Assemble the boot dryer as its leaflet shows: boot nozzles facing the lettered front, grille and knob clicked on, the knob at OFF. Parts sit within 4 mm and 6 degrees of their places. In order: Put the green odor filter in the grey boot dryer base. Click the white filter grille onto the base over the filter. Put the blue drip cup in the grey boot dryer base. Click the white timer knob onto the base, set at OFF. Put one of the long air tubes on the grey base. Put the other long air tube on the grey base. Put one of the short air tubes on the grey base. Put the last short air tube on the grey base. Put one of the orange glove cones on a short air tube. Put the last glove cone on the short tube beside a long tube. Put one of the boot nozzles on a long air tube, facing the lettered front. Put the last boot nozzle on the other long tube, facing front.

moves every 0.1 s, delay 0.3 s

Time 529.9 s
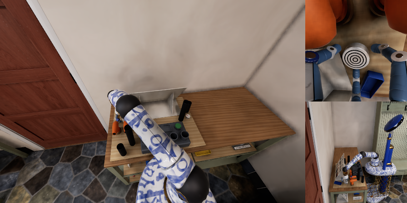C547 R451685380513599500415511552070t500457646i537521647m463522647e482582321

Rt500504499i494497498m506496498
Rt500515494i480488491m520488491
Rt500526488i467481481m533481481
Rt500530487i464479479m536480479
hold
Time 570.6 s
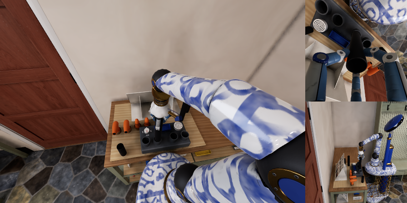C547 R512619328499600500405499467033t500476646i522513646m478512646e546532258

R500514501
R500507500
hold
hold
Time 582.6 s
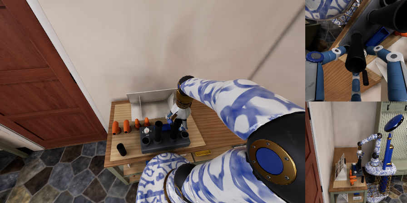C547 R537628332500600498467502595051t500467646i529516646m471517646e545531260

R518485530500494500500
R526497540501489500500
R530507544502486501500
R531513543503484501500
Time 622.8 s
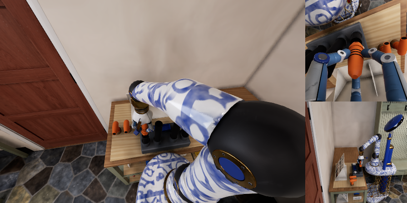C547 R494628326502600499424502565028t500478646i518510645m481511646e533531265

R501503497
R500503497501500500500
R500503499
R500505500
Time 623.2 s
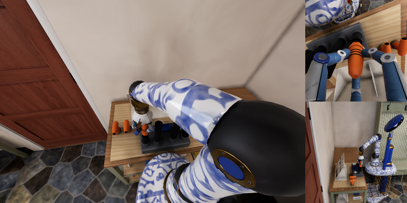C547 R494628326502600499424502565028t500478646i518510646m480511646e533531265

R500507500
R500509499
R500511499
R500514500
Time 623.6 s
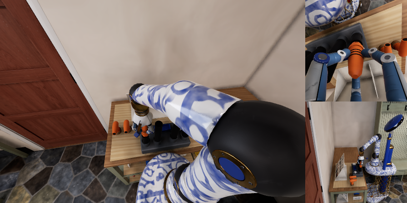C547 R494631325502600500424501565028t500478646i518510646m480511646e533531265

R500514501
R500509500t500511495i489493495m514490493
Rt500513494i487492493m515489491
Rt500510495i490494495m512491493
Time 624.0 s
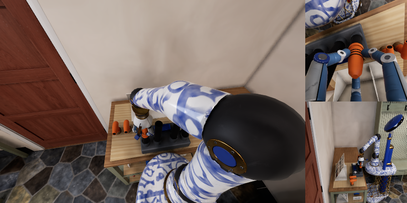C547 R494636325502600500424501565028t500478646i518510646m480511646e533531268

hold
Rt500508497i493496497m509493496
R500499500t500503499i497499499m503498499
R500498500t500500501i501500500m500501500
Rt500499500i501501500m499501500
Rt500498500i502501500m499501500
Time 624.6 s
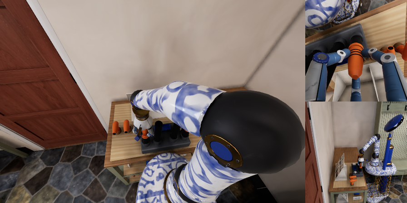C547 R494638325502600500424501565028t500477646i518510645m480511646e532531269

Ri502501500m498501500
Rt500495500i505503500m495502500
hold
Rt500496500i504503500m496502500
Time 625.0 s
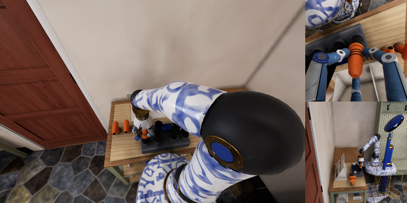C547 R494637325502600500424501565032t500476646i520511646m479512647e532531269

Ri503502501
Rt500499500
R500497500t500497500i503502500m498502500
R500486500t500491500i507504500m493504500
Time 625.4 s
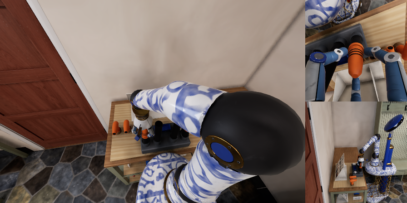C547 R494637325502600500424501565042t500471646i525514646m474514647e532531269

R501474500t500487500i511507500m489507500
R501470500500499500500
R499472500499497500500
R497478501499494500500
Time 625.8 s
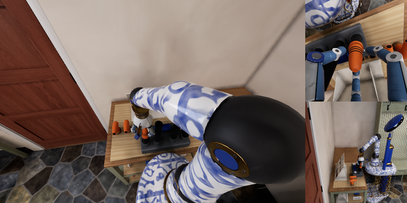C547 R494633325502600500424501565053t500465646i529517646m470517647e533531267

R494484503500490499500
R488487505500487499500i501500500
R482489507500484500500
R478493508500483500500
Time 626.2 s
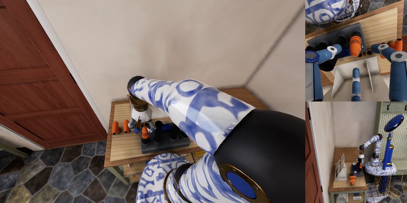C547 R493622325501600500420501560070t500457646i537522647m463522647e534531261

R476497509500482500500
R476500510500482501500
R476503509500482501500
R477505509500482500500
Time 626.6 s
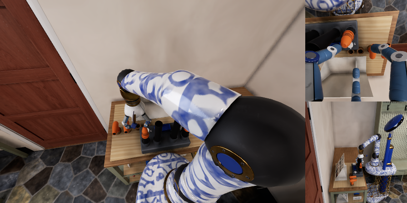C547 R483618329502600501406502535071t500457646i537522647m462522647e532531269

R477507510500482500500
R477509510500482501500
R478511509500482501500
R479513509500482501500
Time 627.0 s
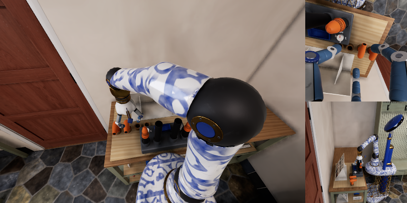C547 R474619333502600500401502511071t500457646i537522647m462522647e529531277

R481514509500482501500
R482516509501482500500
R483517509501482500500
R484518509500482501500
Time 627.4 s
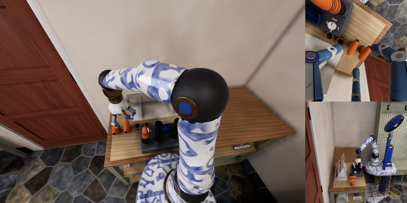C547 R464625337501600500401501483071t500457646i537522647m462522647e525534288

R485519509500482501500
R485520509500482501500
R485520508500482500500
R486520508501482500500
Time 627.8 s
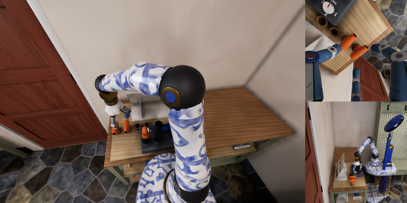C547 R457633341501600500410501456071t500457646i538522647m462522647e520538297

R486520509501482501500
R487519509500482501500
R487520509500482500500
R486520509500483500500
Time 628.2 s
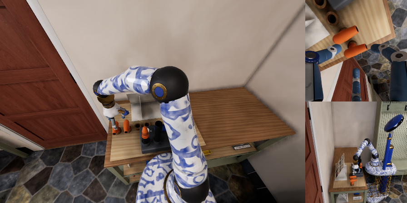C547 R450642345501600500426501433071t500457646i538522647m462522647e515544307

R487519509500483501500
R490516507501486501500
R493511505501490500500
R496505502500495500500
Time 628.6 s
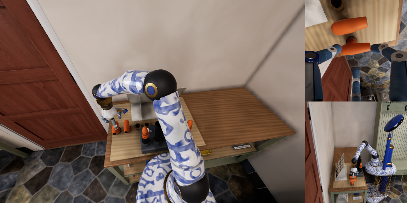C547 R444651349501600499447500415071t500457646i538522647m462522647e510551315

hold
R501500500
hold
R501502501501499500500
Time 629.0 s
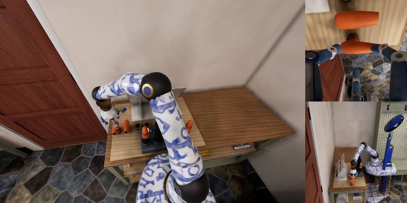C547 R441655351500600499459500409071t500457646i538522647m462522647e507556319

R503509501501497500500
R504517501500495500500
R503523501500496500500
R501524500500498500500
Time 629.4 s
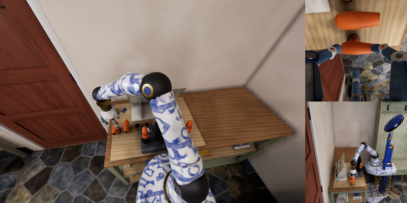C547 R442656351500600500460500408071t500457646i538522647m462522647e507556319

R500520500
R500515501
R501509500
hold
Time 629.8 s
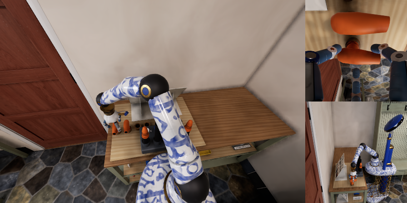C547 R443666351500600500464500407071t500457646i538522647m462522647e506559322

hold
hold
Rt500502500i498499500m502498500
Rt500508500i493496500m507496500
Rt500512500i490494500m510494500
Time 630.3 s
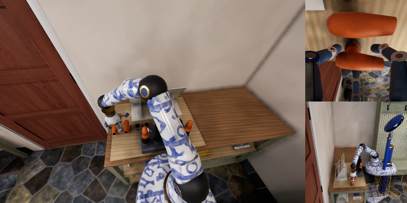C547 R443669351500600500464500407071t500457646i538522647m462522647e505561323

Rt500512500i490494500m511494500
Rt500512500i489494500m511494500
Rt500501500i497498499m503498499
Rt500504498i495497497m507495497
Rt500507496i491495495m512491494
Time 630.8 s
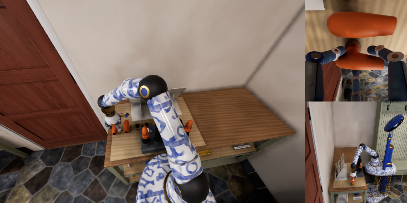C547 R443669351500600500464500407051t500467646i529517647m470517647e505561323

Rt500509496
Rt500511497i489496497m514490495
Ri491498498m514490495
Ri491499498m514489494
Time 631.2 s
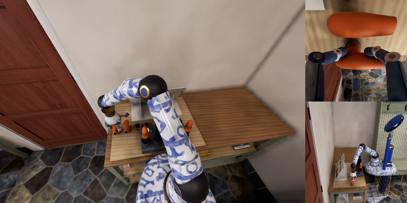C547 R443669351500600500464500407044t500470646i525513645m473516646e505561323

Ri492500498m514489494
R500497500
R500485500
R500473500500501500500
R501470499500507500500i492501498m513488494
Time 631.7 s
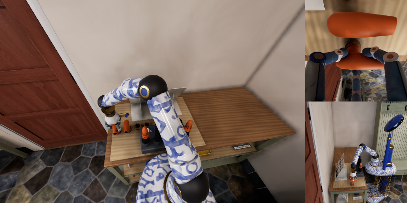C547 R443669351500600500464500407040t500472646i522511645m473517646e505561323

R502473500500513500500
R504475500500517500500
R505475500499518500500
R507475500499518500500
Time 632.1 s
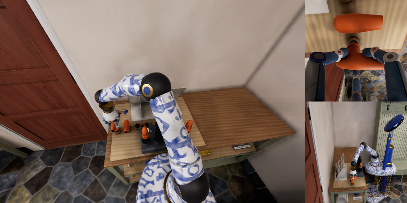C547 R443658351500600501457501410040t500472646i522512645m472516646e507557320

R510475500500519500500
R512476499500519500500i493502498m514487494
R513477498500518500500
R514478499500518500500
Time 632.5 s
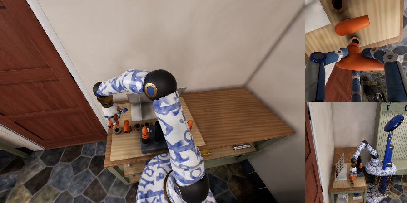C547 R446647351500600500434500425040t500472646i521512645m472516647e510551315

R516478499499518500500
R517479499499518500500i494502499
R518481499500518500500
R518481499500518500500
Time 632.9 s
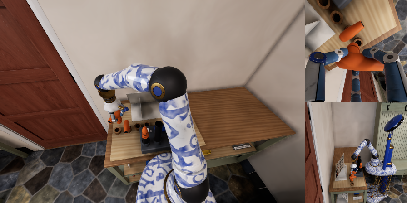C547 R453635351500600500414500450041t500472646i520513645m471516647e516544307

R519481499499518499500
R520482499499518499500t499508497i495502499m515488493
R520483499500519500500
R520483498500518500500
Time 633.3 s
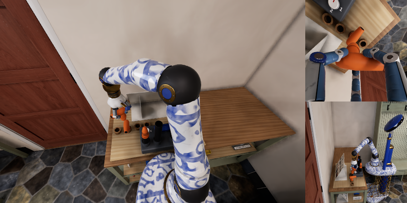C547 R459628350499600501404500473041t500472646i520513645m471516647e519540301

R520483498500518500500
R519483499500518500500
R520482498499518500500
R520482499499518500500
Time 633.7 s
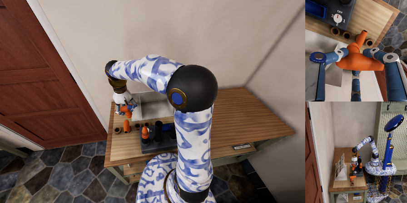C547 R469620350500600501400500501041t500472646i521513645m471516646e524536294

R520483498500518499500
R520483498500519499500
R520483497500519500500
R520483498500518500500
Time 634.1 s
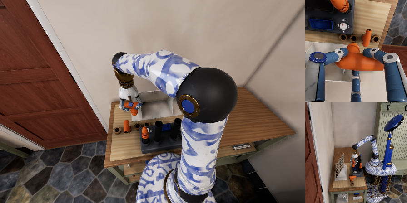C547 R477612349499600500404499529041t500472646i521513645m471516646e527534287

R520483497499518500500
R521484496499518500500
R522485496500518500500
R522486495500518499500
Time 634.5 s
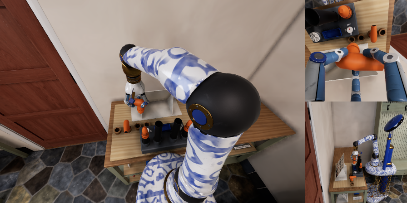C547 R487604347500600500418500558041t500472646i521513645m471516646e531532279

R522487495500518499500
R522489494500518500500
R524490494500519500500t499508497i496502499m516488493
R524490494499519499500
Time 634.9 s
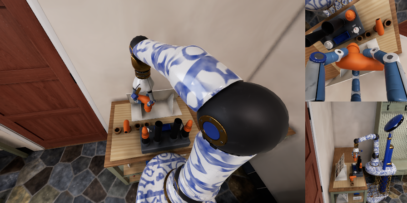C547 R496598346500600500435500576041t500472646i521513645m471516646e533531274

R524491494499518499500
R524492493500518500500
R525493492500518500500
R525494493500518500500
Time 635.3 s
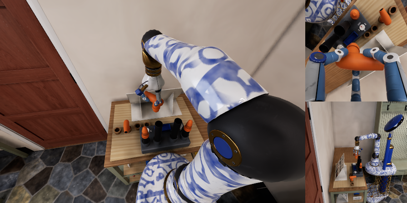C547 R506594343500600500460500592041t500473645i521513645m471516646e535531267

R524495493500518499500
R525497492500518499500
R525499492500518500500
R525501493499519500500
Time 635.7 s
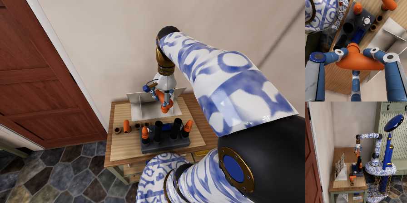C547 R519591339500600500490500600041t500473645i521513645m471516646e536531259

R524504493499519499500
R522510494500518499500
R518514494500517500500
R511514496500514500500
